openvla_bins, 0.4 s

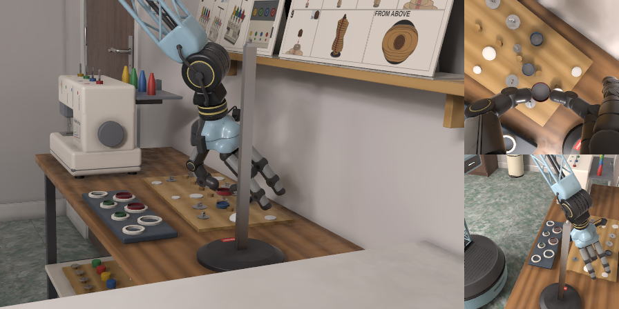R -14 76 1342, 13 89 44, 84 14 -52, 30, tips 0 -29 158, 30 115 164, 0 24 160, -30 115 164. Camera 418, 4 -98 -21

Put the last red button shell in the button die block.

62 134 92 132 73 116 44 128 128 128 128 128 128 128 128 128 128 128 128
